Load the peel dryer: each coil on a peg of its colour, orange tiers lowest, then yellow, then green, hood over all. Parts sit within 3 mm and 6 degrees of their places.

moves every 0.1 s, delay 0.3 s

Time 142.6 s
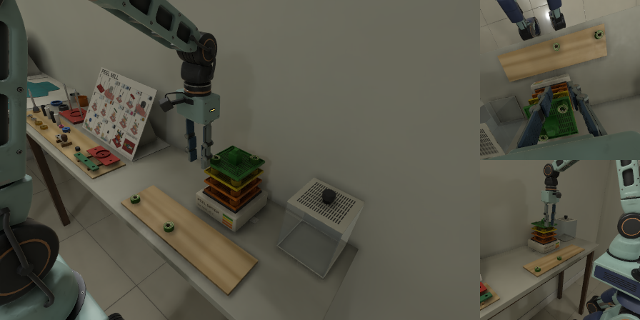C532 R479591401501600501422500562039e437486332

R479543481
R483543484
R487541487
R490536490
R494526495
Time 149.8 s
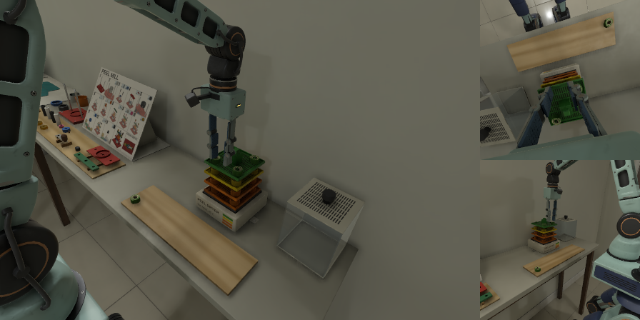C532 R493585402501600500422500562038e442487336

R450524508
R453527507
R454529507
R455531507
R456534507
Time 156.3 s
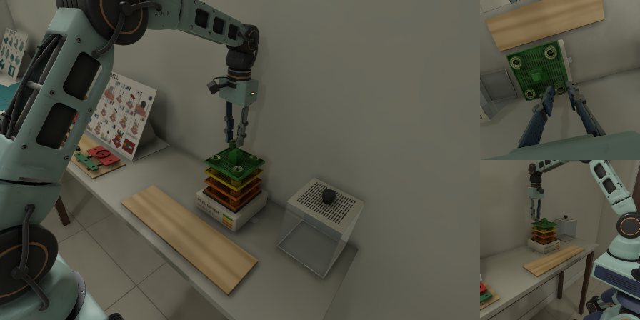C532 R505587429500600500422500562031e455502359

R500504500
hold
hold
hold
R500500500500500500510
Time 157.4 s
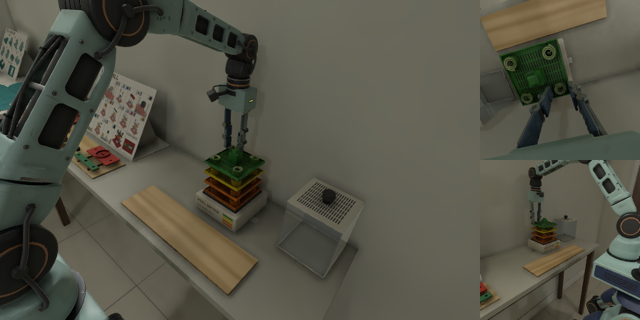C532 R505591429500600500422500562039e455503359

R510475490
R521471482500500500507
R531475473
R537481468
R541488464
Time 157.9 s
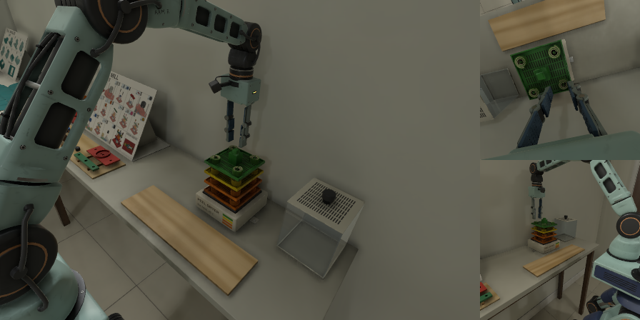C532 R508583426500600500422500562039e455501357

R542492464
R542497464499501500500
R541500464
R541502464e518508494
R542504463e520510494
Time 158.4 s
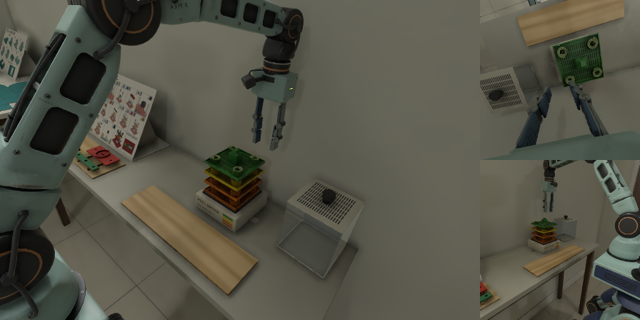C532 R529575408500600501422500562046e462500351

R541507465e523511494
R541509465500501500500
R539511467
R535513469
R526512478
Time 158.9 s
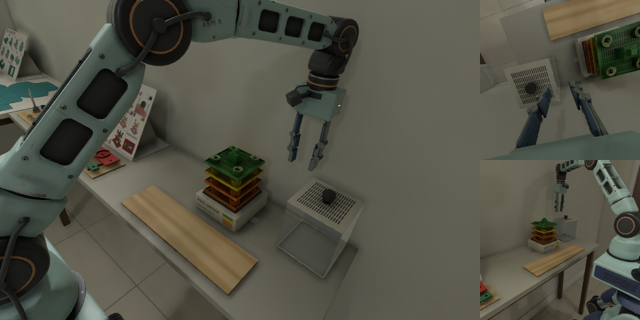C532 R551577389499600500422500563046e473505347

R517510486
R507505494
hold
hold
hold
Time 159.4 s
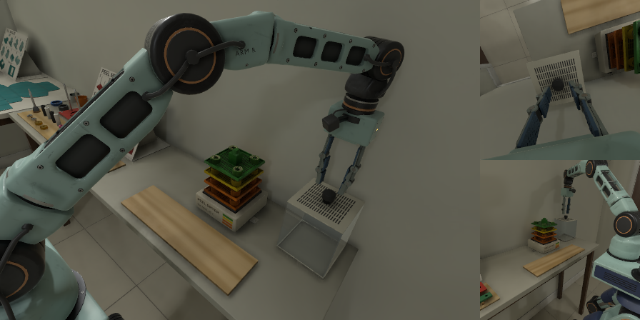C532 R566583377499600500423499564046e485512344

hold
R500507500
R500514499
R500518499
R500517500
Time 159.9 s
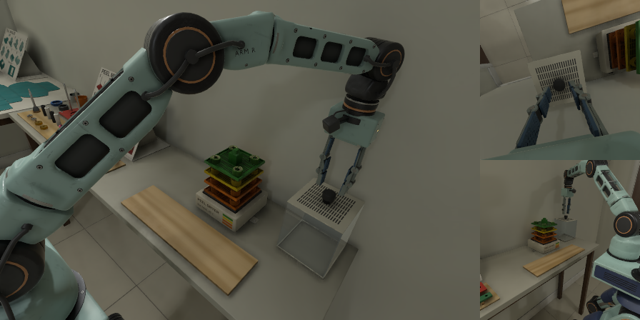C532 R566583377500600500423499564046e485512343

R500513500
R500508500
hold
hold
R500500500500500500477
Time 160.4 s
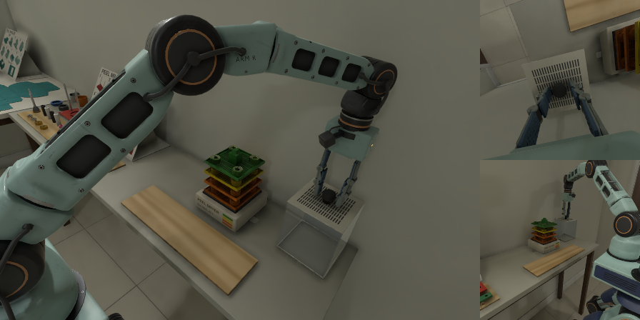C532 R566592376499600500423499564046e485513344

hold
hold
hold
hold
hold
hold
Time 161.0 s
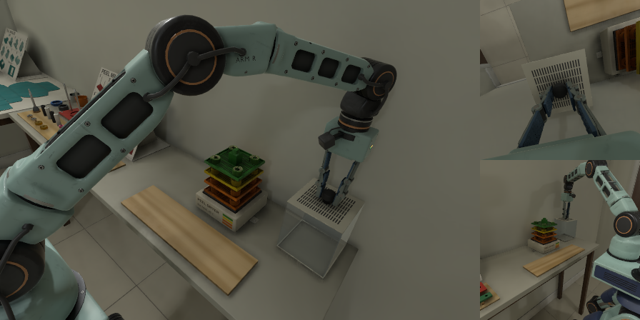C532 R566592376499600500423499564031e485513344

hold
R500498500
R500492500e499492501
R500484500e499483501
R500476500e499477501
R500470500e499476500
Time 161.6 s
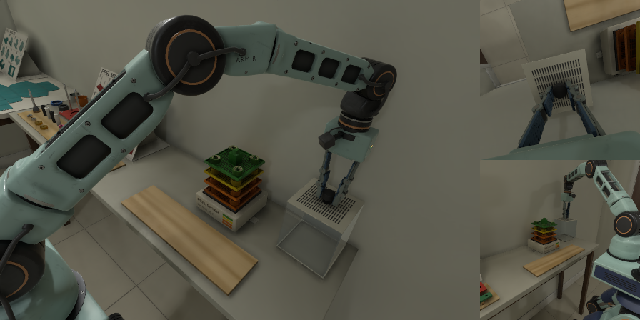C532 R566592376499600500423499564031e485513344

R500469500e499476499
R500473500e499477499
R500477500e499477499
R500476500e499477500
R500476499e499477500
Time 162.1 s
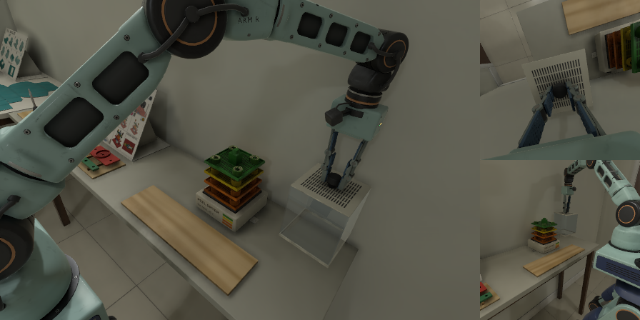C532 R566578376499600500423499564031e485502344

R499481500e500478500
R500488500e500483500
Re500493500
hold
R499499500
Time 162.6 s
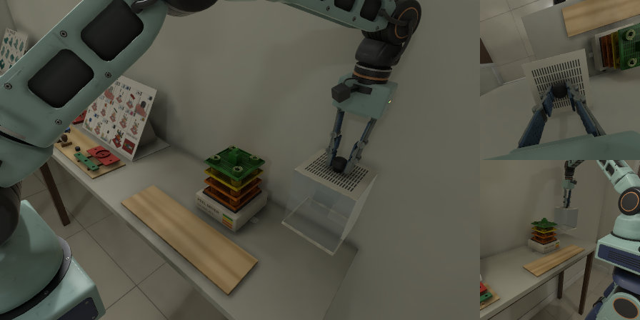C532 R566567377500600500423499564031e485488344

hold
hold
R496492502
R492484505
R484473510500499499500
R478465514
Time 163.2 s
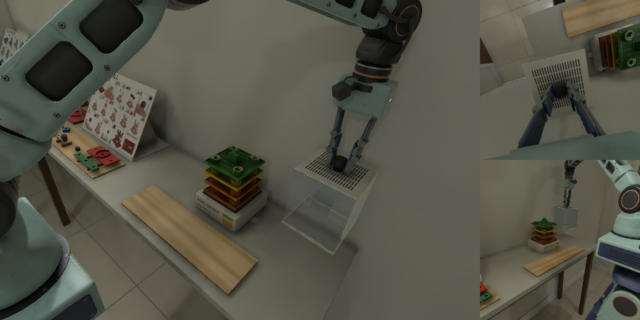C532 R566567377499600500423499564031e485488344

R473461517500499500500
R470461519
R468463521
R466464523500499500500
R464467523
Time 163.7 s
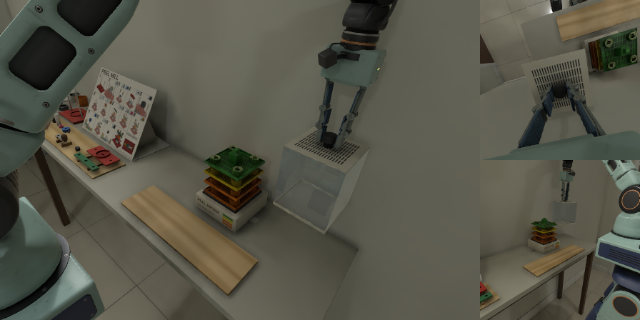C532 R555551383500600500422500563031e475479345

R462470524501499500500
R460474526
R459479527500499500500
R457486528
R457491528500499501500
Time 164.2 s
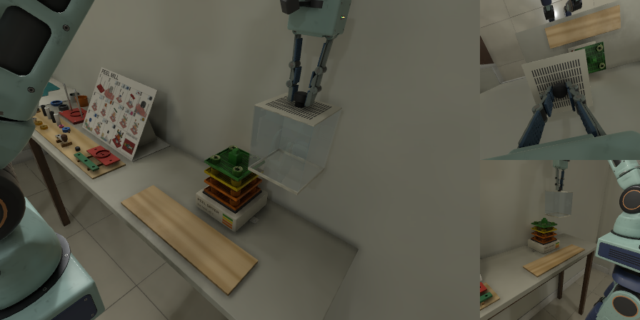C532 R535534395501600500421500562031e463473345

R458499527501499501500
R463506524
R473509518
R484508510500499500500
R494505504
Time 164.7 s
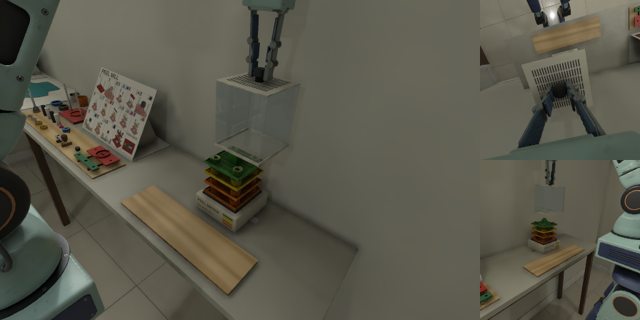C532 R513530410501600500420501561031e452469346

hold
R500499500
hold
hold
hold
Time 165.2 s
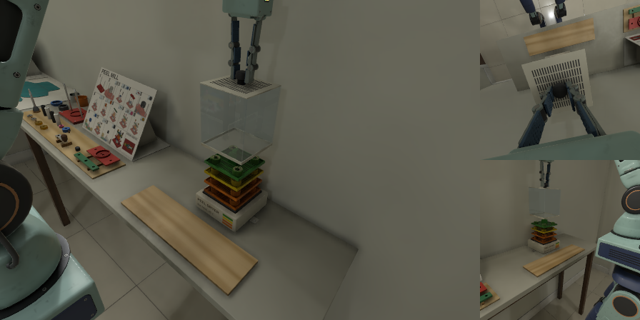C532 R507533414501600500420501560031e451469347

R500506499
R500515499
R500527499500500501500
R500535500
R500539500
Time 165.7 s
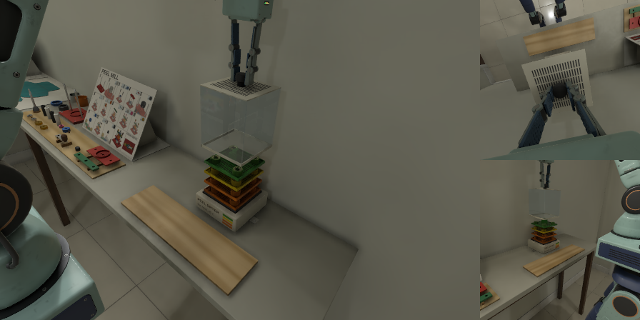C532 R507536414501600500420501560031e450468346

R499539499
R499539499
R500538500
R500538500
R500537499
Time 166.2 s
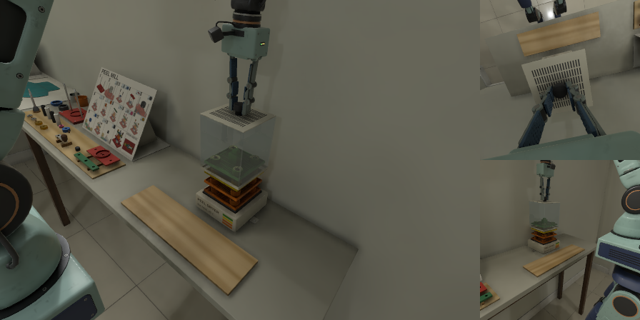C532 R507558414500600500420500560031e452470348

R500527499
R500516500
R500507500
R500505499
R500504499
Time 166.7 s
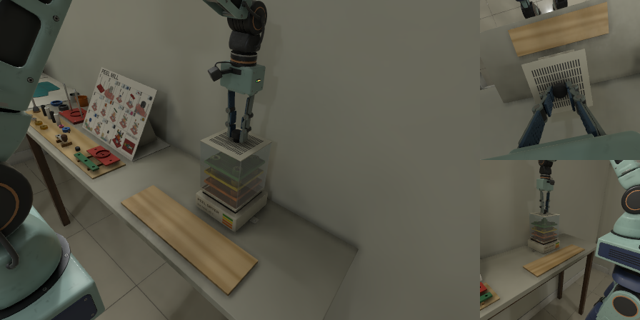C532 R507574414500600500420500560031e454472351

R500503500
hold
hold
R500501500500500500515
hold
hold
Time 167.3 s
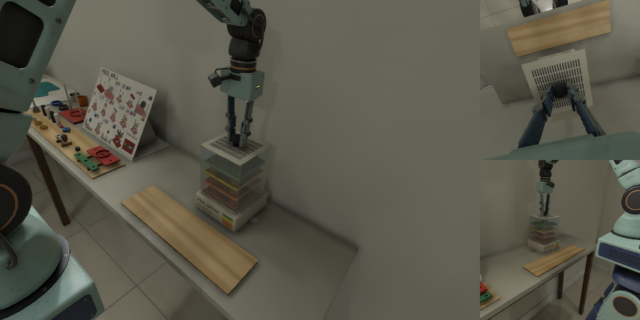C532 R507577414500600500420500560031e455473353

hold
hold
hold
R500496500
R500488499
R498478497
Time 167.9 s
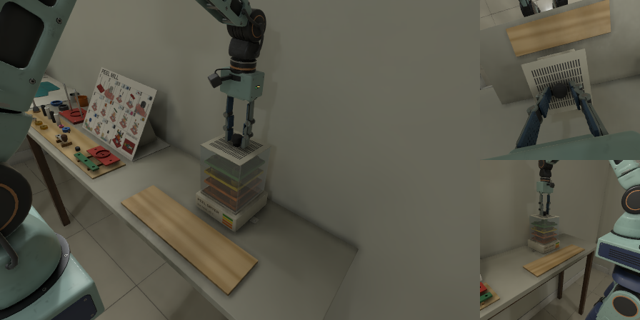C532 R507577414500600500420500560046e455473353

R494470493
R487467485
R480468475
R474473469
R471479465
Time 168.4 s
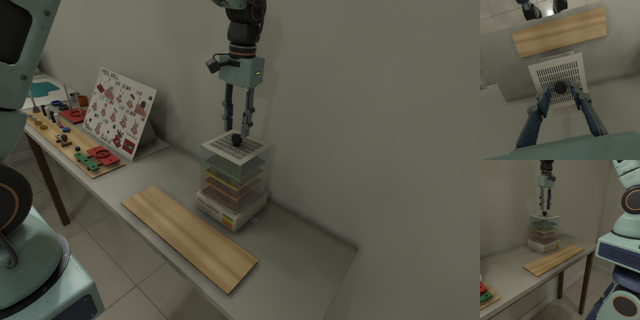C532 R504565411500600500420500560046e450468346

R470486465
R471493465
R477500472
R484506481
R492507490
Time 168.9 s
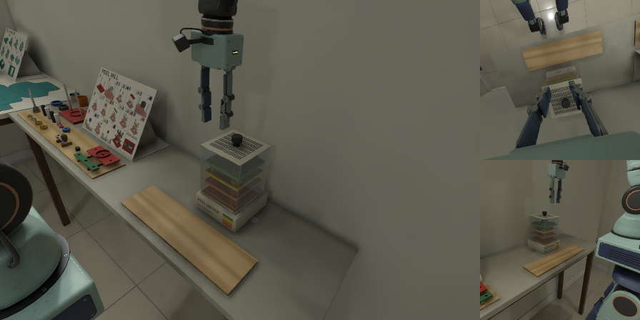C532 R491555394501600501420500560046e440460330

hold
hold
hold
hold
hold
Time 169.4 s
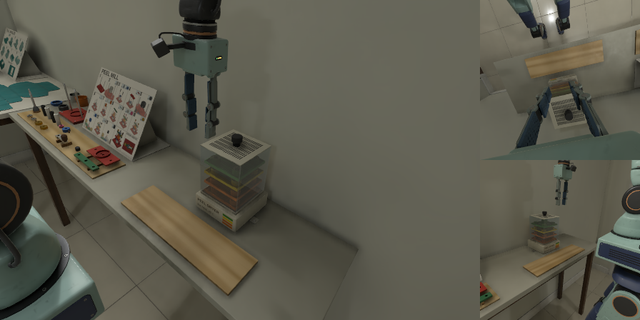C532 R485557387501600500420500560046e435458321

hold
hold
hold
hold
hold
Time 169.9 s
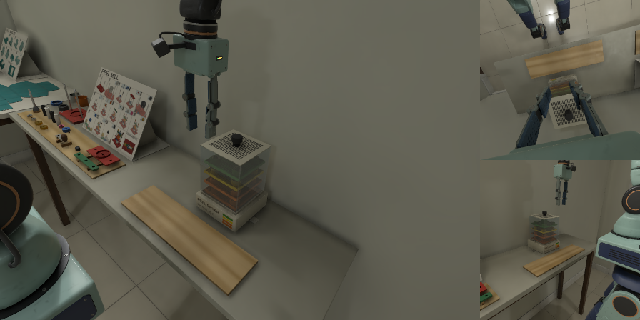C532 R485557387500600500420500560046e435458321

hold
hold
hold
hold
hold
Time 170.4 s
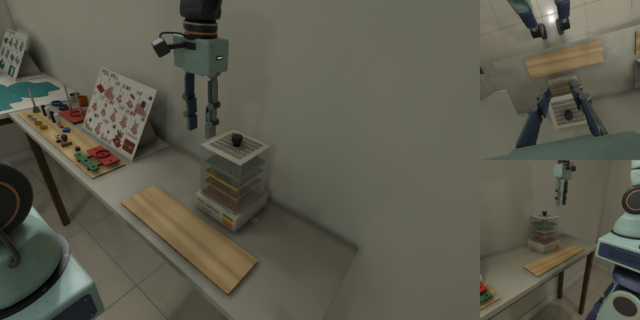C532 R485557387500600500420500560046e435458321

done
